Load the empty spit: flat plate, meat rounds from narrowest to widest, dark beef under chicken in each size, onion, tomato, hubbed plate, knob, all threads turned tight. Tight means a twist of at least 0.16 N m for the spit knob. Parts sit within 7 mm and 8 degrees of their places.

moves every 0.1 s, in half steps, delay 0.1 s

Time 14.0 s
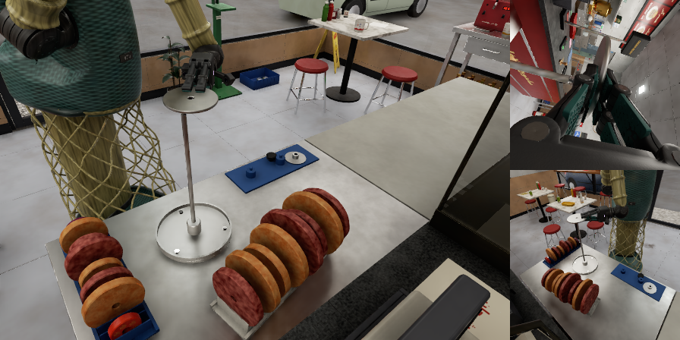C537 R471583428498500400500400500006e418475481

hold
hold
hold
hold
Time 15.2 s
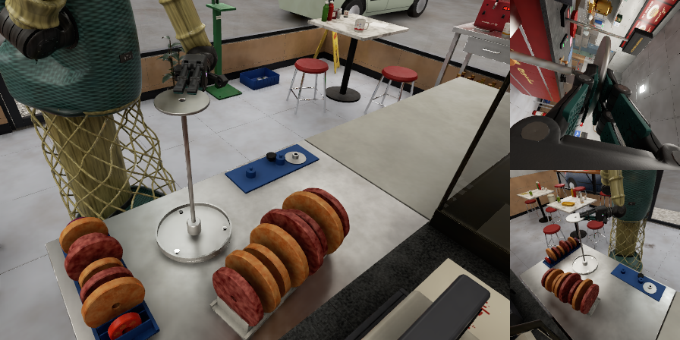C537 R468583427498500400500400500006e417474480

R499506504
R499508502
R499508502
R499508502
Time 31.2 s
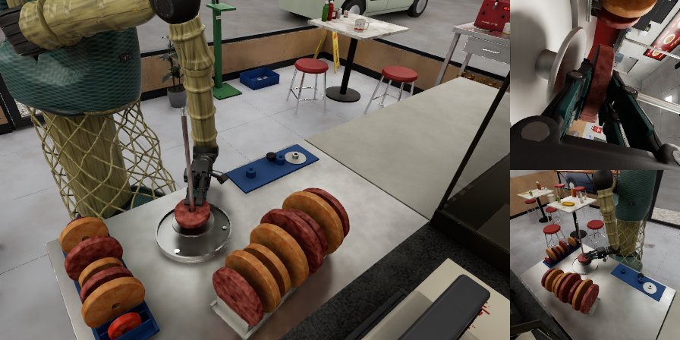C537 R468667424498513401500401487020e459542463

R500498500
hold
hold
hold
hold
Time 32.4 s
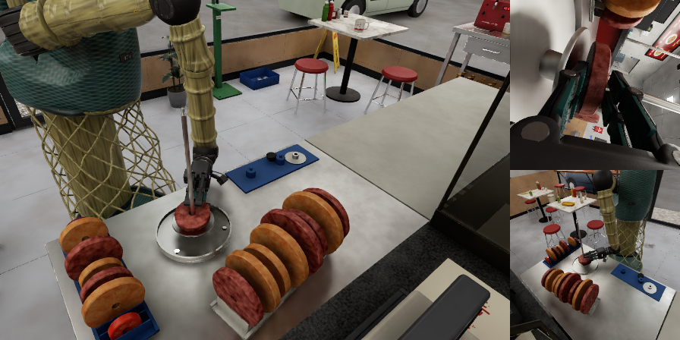C537 R468668424498514401500401486030e459542462

R501498509
R501498526e503502508
R500498543e507504516
R501498552e509504525
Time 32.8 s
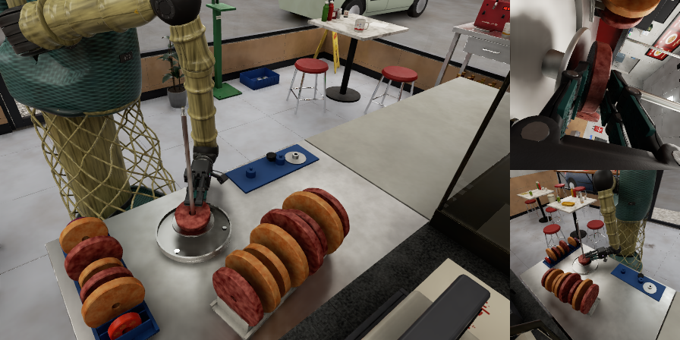C537 R468668425498514401500401486026e459542463

R499482553503500503500e502484522
R491456550508502507500e487448510
R480432540516504513503e468412494
R470420523523504518500e446392468
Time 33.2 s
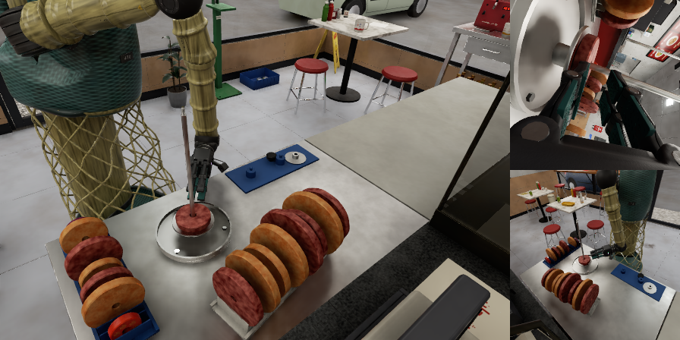C537 R467664438497517401503401483026e459537467

R461414506529506520500e423382444
R457414490533506519500e403380430
R454414475533504519500e386384419
R450418463534502518500e369394412
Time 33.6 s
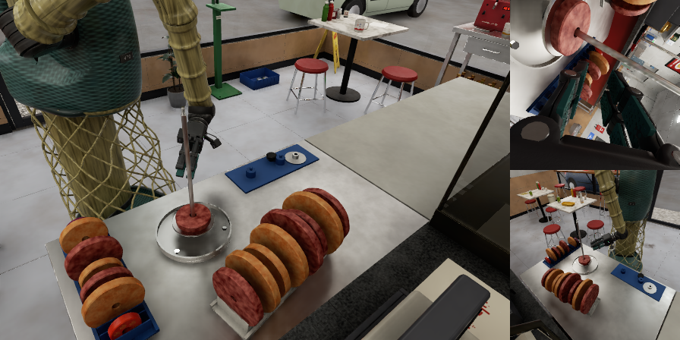C537 R459646440490536407515408463029e443512457

R449426448535500516500e354408406
R450434435535500516503e342424404
R453446428535498516500e340446405
R457456423535496514500e338466409
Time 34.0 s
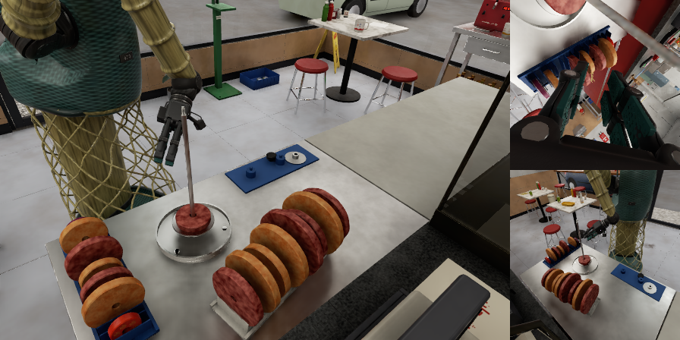C537 R448629429484557420526424441030e412492437

R462468416535494514500e345486414
R465482413534492511500e355506420
R468494410534492511500e368524425
R471506409534490511500e383538431
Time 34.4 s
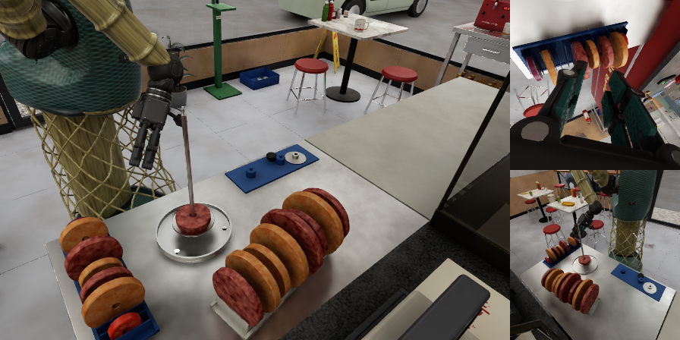C537 R440622413481574435535443426032e377488417

R476518413532488511500e402548438
R481528417532486511500e422556442
R485538423532484511500e439560446
R485548430531484508500e452564451
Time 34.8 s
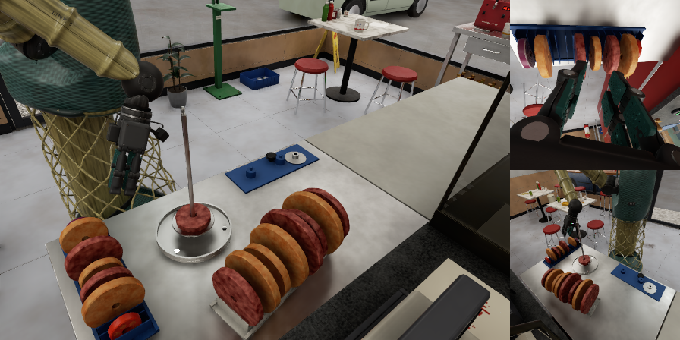C537 R434626391478588458547471416032e354499402

R485558438529484507500e468566455
R484566447527484508500e482568459
R487566461521486506500
R490554477512492503500
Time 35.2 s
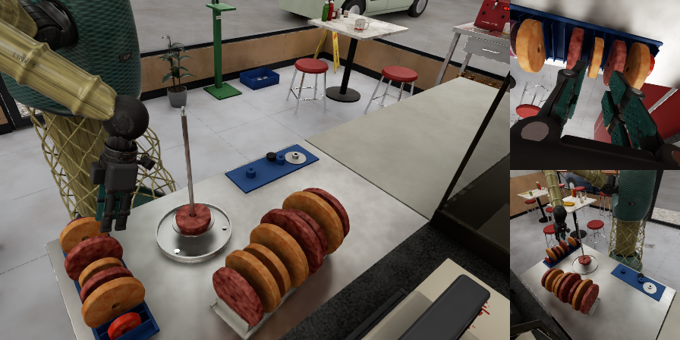C537 R430639377476594477558495419032e347514392

R494532489
R498512499
hold
hold
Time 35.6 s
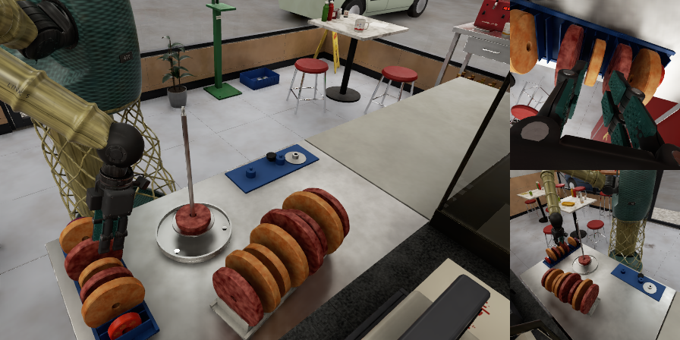C537 R428647373475595481561500421032e347519389

hold
R496514500500500500497
R490532498e501518492
R485548494e503528488
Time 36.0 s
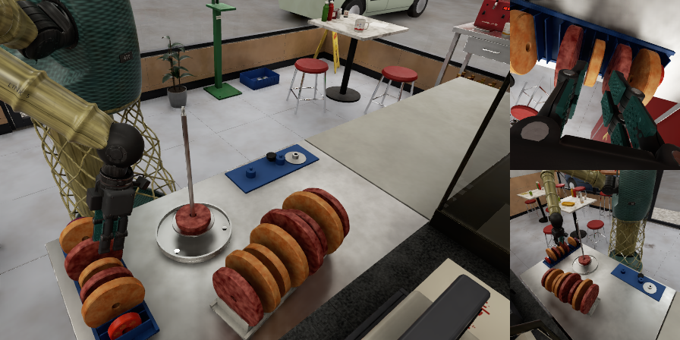C537 R428648373475595481561500421029e348519389

R485556490e507528488
R485558490e511528487
R485556490e511528489
R486548492e510526491
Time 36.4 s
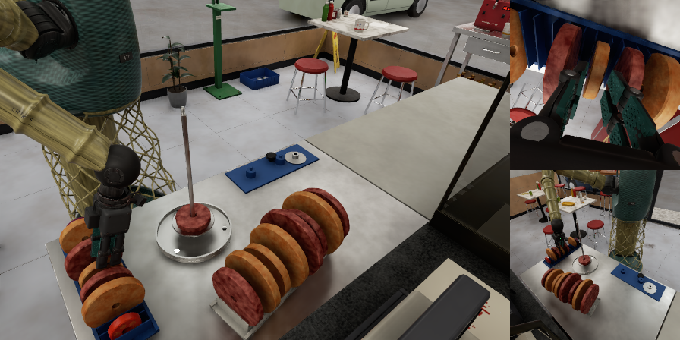C537 R425659371475595481561500421029e349525386

R490538494e507522492
R494518498
hold
hold
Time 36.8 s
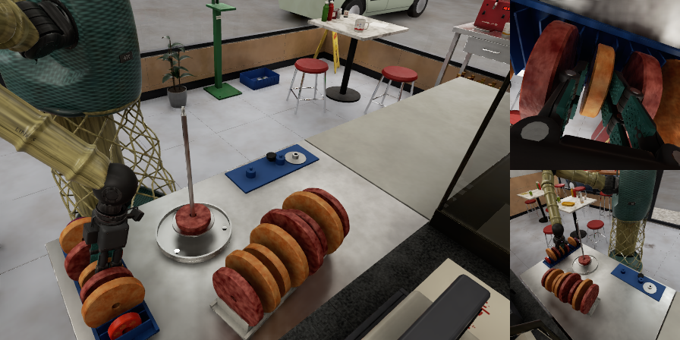C537 R422669369475595481561500421029e351530385

R502498501
R502500501500500500486
hold
hold
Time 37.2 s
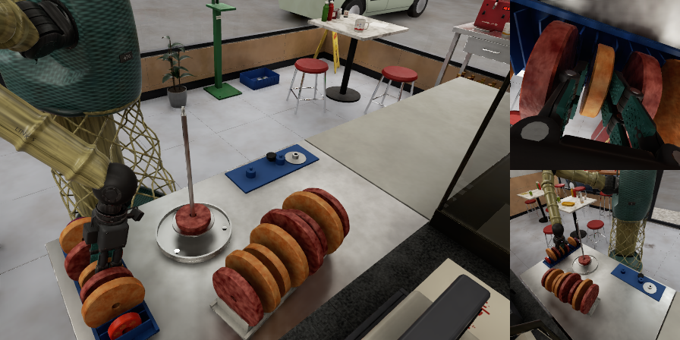C537 R423669369475595481561500421029e351530385

hold
hold
R499498502500500500493
hold
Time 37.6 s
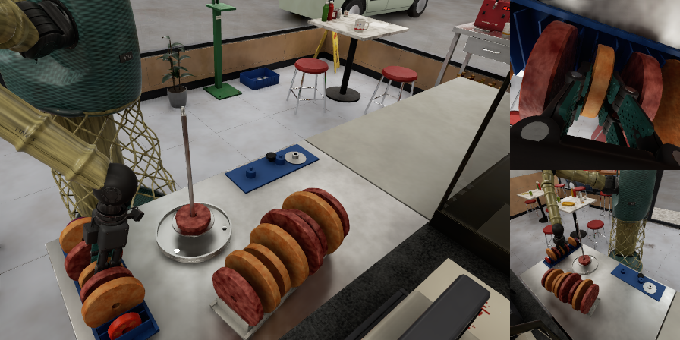C537 R423669369475595481561500421020e351530385

hold
hold
hold
R501498503
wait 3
R502476501
R502452501
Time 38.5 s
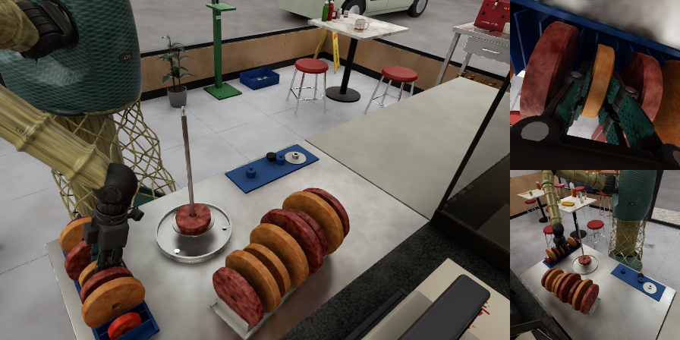C537 R423669369475595481561500421020e351530385

R503426503496500499500e468470511
R506406507491502494500e459456518
R516396508485506490500e463446524
R525394512478510485500e471442530
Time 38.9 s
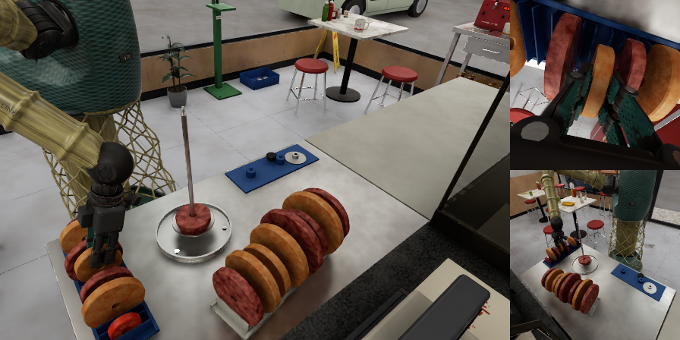C537 R423654369478595478560496420020e344522387

R533398515472512483500e483438532
R536402518469512481500e495438535
R541406522469512481500e509438538
R543408528469512481500e518438541
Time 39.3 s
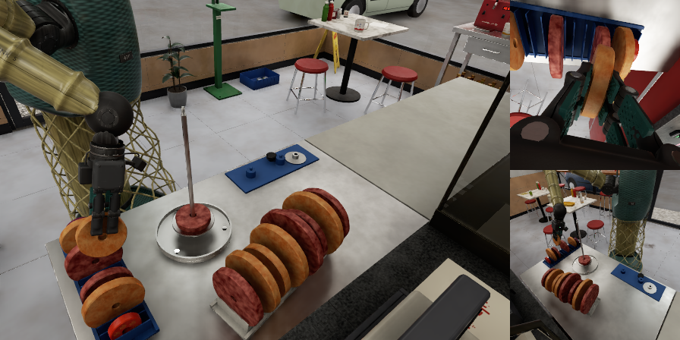C537 R429634372487592464553475419020e339509394

R547408533469512481500e529436546
R550412537470510484500e540438546
R550416541467510485500e551440550
R552418544468512483500e558442555
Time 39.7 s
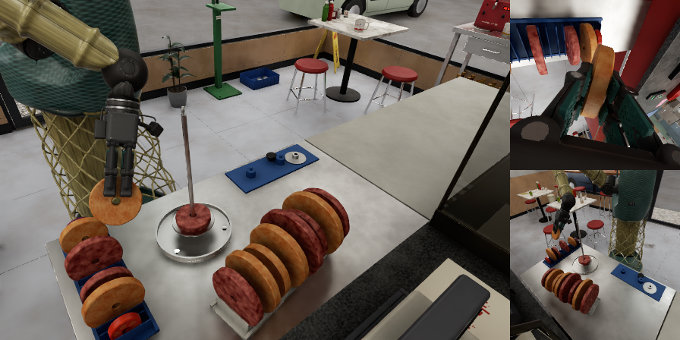C537 R440612379496581441539447425020e345495404

R550424548467510485500e565444558
R549426551465510486500e572448563
R547434555465510486500
R544440558466508487500
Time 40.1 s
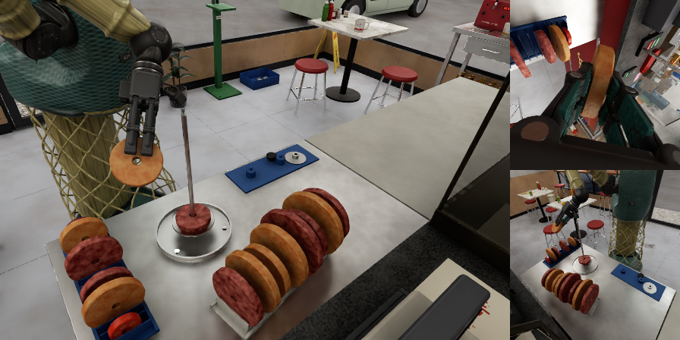C537 R451594389500563423525425439020e359483417

R541446559466508487500e583462573
R537452559464508488500e587472573
R533460558464506488500e590478576
R531466559464506488500e589484580
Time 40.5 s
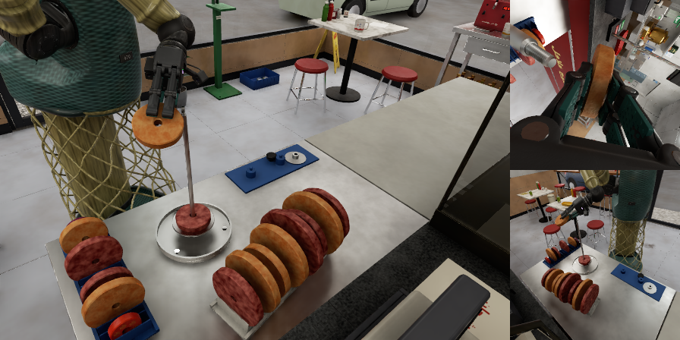C537 R460582402500541409513410459020e377475433

R524474559463506490500e592492579
R519480557462504492500e590500578
R518490559465502491500e587508575
R513500559471502493500e584514571
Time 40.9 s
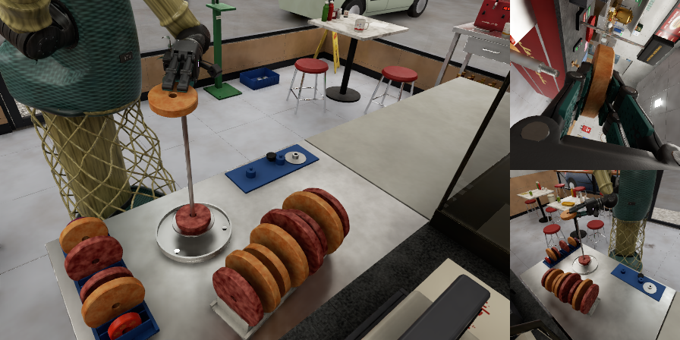C537 R466576415499514401504401486020e397472451

R506516539482502497500e566512567
R501526513e547506557
R497518501e524502533
R498504499501500498500
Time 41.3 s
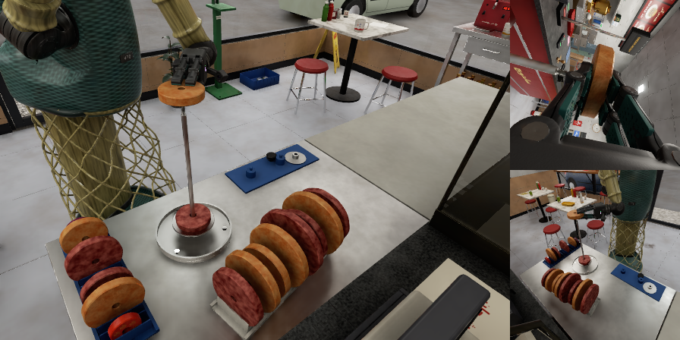C537 R468579424498500400500400500020e411475465

hold
hold
R501512503e515502527
R501526503e532506549
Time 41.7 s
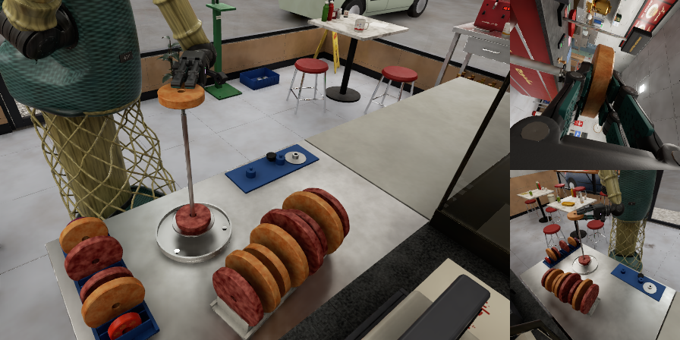C537 R468580424498500400500400500020e412475467

R501534503e536514534
R499536502e532522506
R498542499e532528495
R498548499e535534492
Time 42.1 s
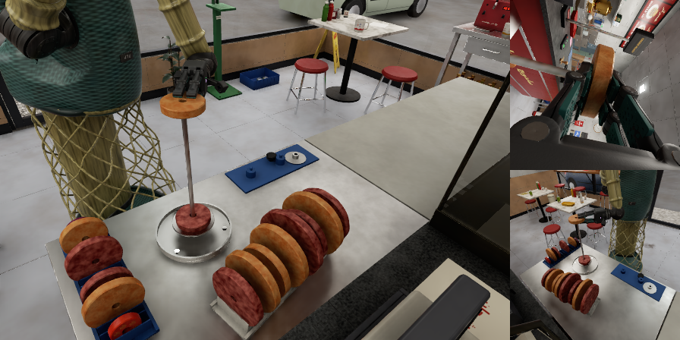C537 R468587424498500400500400500020e419478473

R501566503e549550489
R501586503e563566486
R500600500e570578486
R498606499e570586486
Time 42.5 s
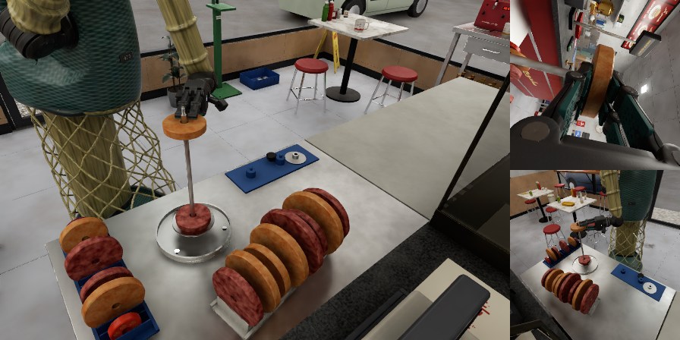C537 R468602424498500400500400500020e430489471

R500604500e566590485
R501602503e561590487
R499606502e556594488
R498606499502500501500e550596487
